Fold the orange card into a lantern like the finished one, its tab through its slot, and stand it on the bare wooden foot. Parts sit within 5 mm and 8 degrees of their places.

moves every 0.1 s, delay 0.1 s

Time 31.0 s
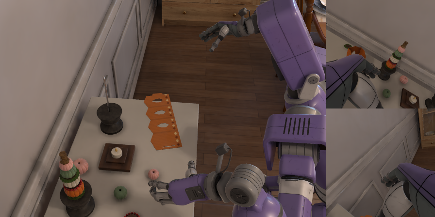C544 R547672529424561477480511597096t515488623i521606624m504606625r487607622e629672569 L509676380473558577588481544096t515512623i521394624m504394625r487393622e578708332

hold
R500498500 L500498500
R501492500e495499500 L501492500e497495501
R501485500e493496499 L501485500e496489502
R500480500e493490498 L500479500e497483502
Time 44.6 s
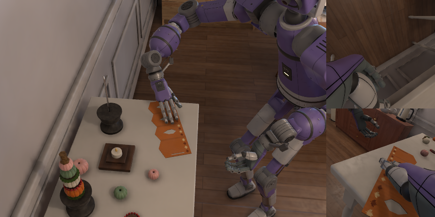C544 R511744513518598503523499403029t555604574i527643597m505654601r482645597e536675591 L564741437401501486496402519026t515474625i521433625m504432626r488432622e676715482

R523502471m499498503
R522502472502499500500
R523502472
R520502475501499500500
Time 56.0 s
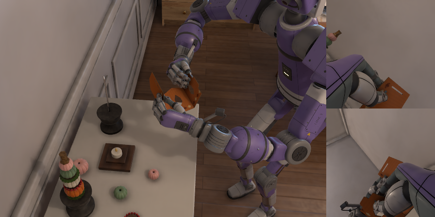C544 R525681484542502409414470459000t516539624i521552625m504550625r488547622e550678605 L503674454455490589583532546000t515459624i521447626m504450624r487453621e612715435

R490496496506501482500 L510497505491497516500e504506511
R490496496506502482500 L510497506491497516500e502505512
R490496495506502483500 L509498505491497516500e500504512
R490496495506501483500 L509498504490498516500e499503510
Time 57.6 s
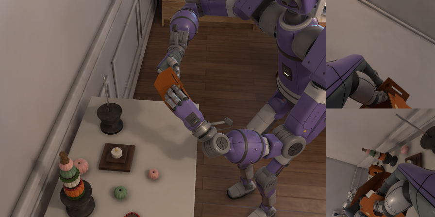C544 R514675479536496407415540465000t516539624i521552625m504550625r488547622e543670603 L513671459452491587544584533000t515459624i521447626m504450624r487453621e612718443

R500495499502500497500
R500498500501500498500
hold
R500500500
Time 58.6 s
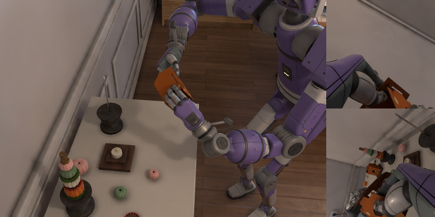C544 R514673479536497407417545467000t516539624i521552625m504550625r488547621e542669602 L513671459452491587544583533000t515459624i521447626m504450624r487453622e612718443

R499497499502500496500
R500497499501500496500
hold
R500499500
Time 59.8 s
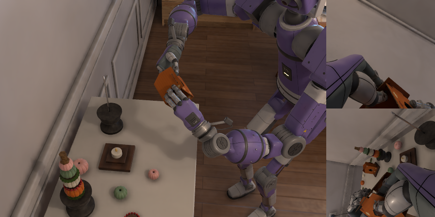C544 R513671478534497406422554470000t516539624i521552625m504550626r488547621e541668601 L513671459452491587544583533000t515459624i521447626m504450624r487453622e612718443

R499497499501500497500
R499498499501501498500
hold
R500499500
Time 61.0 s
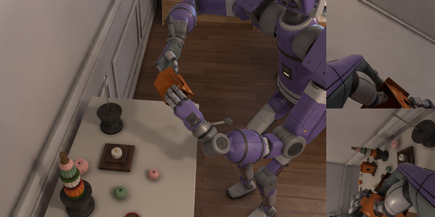C544 R513669478533497406424558472000t516539624i521552625m504550625r487547621e540667601 L513671459452491587544583533000t515461625i521445626m504449625r487452622e612718443

Ri500494498 Lt500505499i500495499m500493500r500493500
Lt500508499i500492499m500490500r500487500
Lm500492501
Rt500508497 Lt500503500i500496500r500492500
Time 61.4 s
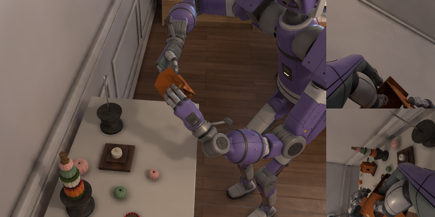C544 R513669478533497406424558472000t516539624i521552626m504550625r487547621e540667601 L513671459452491587544584533010t515466624i521440625m504442624r487444622e612718443

hold
Ri499495498 L500500499m500499500
R499500501 L501501497
R495499507 L505502489
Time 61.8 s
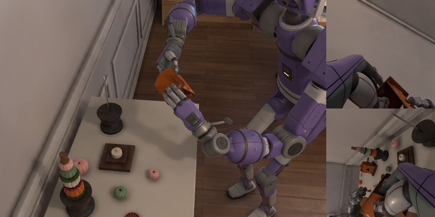C544 R513669478533497406424558472000t516539624i521552626m504550625r487547621e540667601 L513671459452491587544584533018t515470624i521436625m504437625r487436622e612718443

R490499512502499501500 L510502480
R487500508505499503500 L515502476
R484502499508499505500 L519503475t500504500i500497500m500496500r500497500
R481505488511498507500 L525502477t500509500i500491500m500491500r500491500
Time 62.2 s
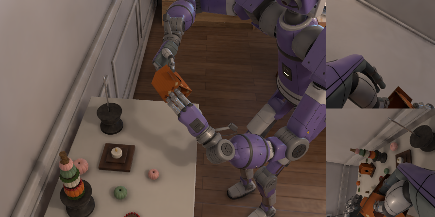C544 R509669482534501406423557473000t516539624i521553626m504550625r487547621e541665602 L517672452452491587544584533018t515469624i521436625m504437625r487436622e614718440

R479506480513497508500 L530501480t500511500i500490500m500490500r500490500
R478507476515498509500 L535501485
R478508474516498510500 L539500488
R479508474516498510500 L540500489t500501500e536503495
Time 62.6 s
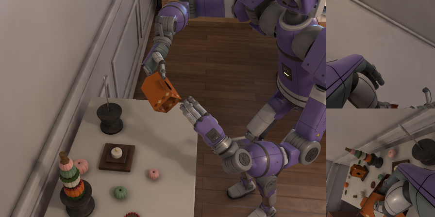C544 R499673473536526410417552482000t516539624i521553626m504550625r487547621e530667586 L531672442452491587544583533039t515480624i521426625m504426625r487426622e628721437

R480509475516498510500 L536500490
R481510476516498510500t499508498i500494498r501500500 L523500494
R482511477516498510500
R482512478516498510500
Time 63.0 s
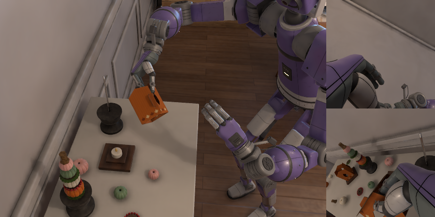C544 R492678464534548420411544488000t516539624i521553626m504550625r488547621e525665573 L543672439452491587544583533040t515481624i521426625m504426625r487425622e637721435

R482512478516497510500e491486463
R484512478516497510500
R485512479515498511500
R486514480515498510500
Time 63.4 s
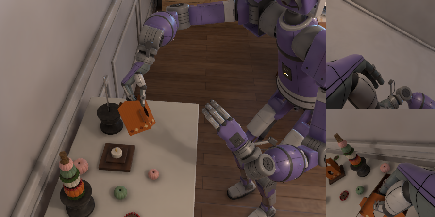C544 R484684455529571436406533494000t515539624i521553626m504551625r488548621e520660557 L543672439452491587544584533040t515481624i521426625m504426625r487425622e637721435

R486515481515498510500
R487515481516498510500
R488516481516498510500
R489516482516497511500
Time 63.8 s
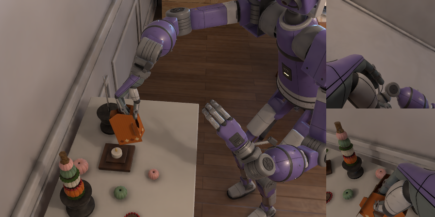C544 R477691448520587455402521496000t515539624i521553626m504551625r488548622e520656540 L543672439452491587544584533040t515481624i521426625m504426625r487425622e637721435

R489517483515497511500t499508497m500499500r499500500
R489518483515498510500
R491518485514498509500
R495511490509498506500
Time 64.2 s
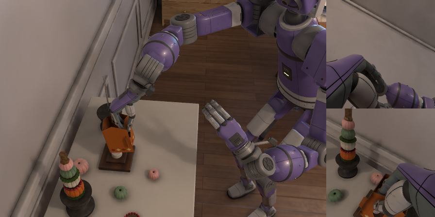C544 R472698441508597477400507496000t515539624i521553626m503551626r487548622e525654523 L543672439452491587544584533040t515481624i521426625m504426625r487425622e637721435

Rr501498499
R499500501500501501500
R500500501
R500500500500500500500
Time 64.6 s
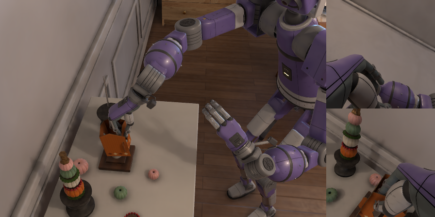C544 R470701439503599486400502495000t515539624i521553626m503551626r488548622e527654516 L543672439452491587544584533040t515481624i521426625m504426625r487425622e637721435

hold
R500500500
R500500500500500501500
R500503501500500506500
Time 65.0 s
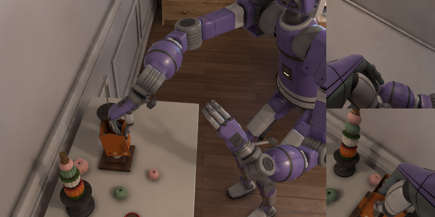C544 R470701439503599486400502494000t515539624i521553626m503551626r488548622e527654516 L543672439452491587544584533040t515481624i521426625m504426625r487425622e637721435

R501506501501501510500e497502508
R501512501500501508500e498504506
R501517501500500505500
R500521501
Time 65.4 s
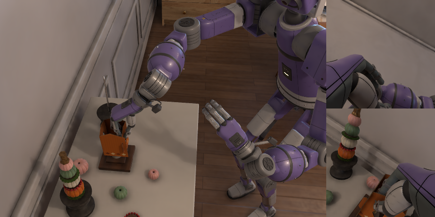C544 R470704440492599486400492495000t515539624i521553626m503551626r488548622e526655518 L543672439452491587544584533040t515481624i521426625m504426625r487425622e637721435

R500518500
R500511499r500499500
hold
R500500500
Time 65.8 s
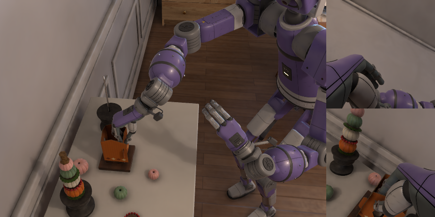C544 R470711440491599487401490495000t515539624i521553626m503551626r488548622e527659518 L543672439452491587544583533040t515481624i521426625m504426625r487425622e637721435

hold
hold
R500502500501500501500
R500504500
R500505500
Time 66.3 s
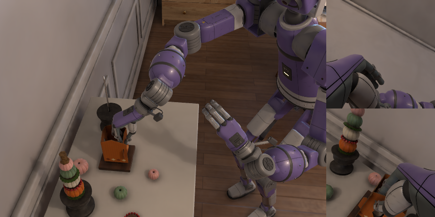C544 R470712440490599487401489495000t515539624i521553626m503551626r487548622e527659518 L543672439452491587544584533040t515481624i521426625m504426625r487425622e637721435

R500506500
R500506500
R500506500
R500506500
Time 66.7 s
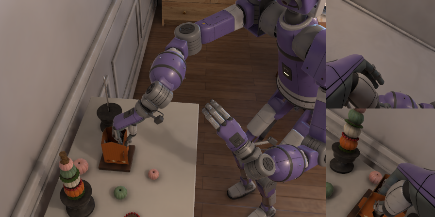C544 R470714440490599487401489495000t515539624i521553626m503551626r487548622e528661518 L543672439452491587544584533040t515481624i521426625m504426625r487425622e637721435

R500506500
hold
hold
hold
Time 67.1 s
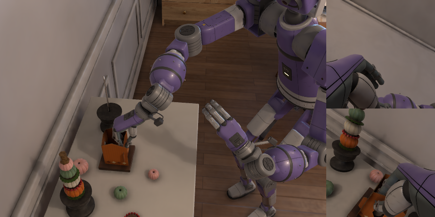C544 R470716440490599487401489495000t515539624i521553626m503551626r487548622e528662517 L543672439452491587544584533040t515481624i521426625m504426625r487425622e637721435

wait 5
Rt500505499i500496499
R500500500t500501500i500499500m500499500r500499500
Rt500499500i500501500m500501500r500501500
Rt500499500i500502500m500502500r500502500
Rt500498500i500502500m500503500r500503500
Rt500497500i500503500m500503500r500503500
Rt500493500i500508500m500510500r500511500
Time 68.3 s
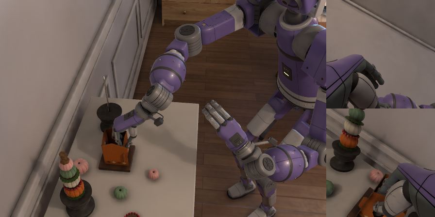C544 R470716440490599487401489495002t515537625i521555626m503553626r487551622e528662517 L543672439452491587544584533040t515481624i521426625m504426625r487425622e637721435

Rt500492500i500509500m500511500r501510500
Rt500495500r500508499
Rr500506500
hold
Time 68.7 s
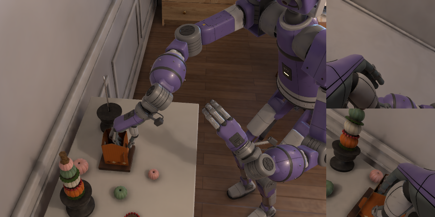C544 R470716440490599487401489495019t515530624i521564626m503564626r488561622e528662517 L543672439452491587544584533040t515481624i521426625m504426625r487425622e637721435

Rr500503500
Ri500500499m501500499
R500499500
R500493500
R500481500
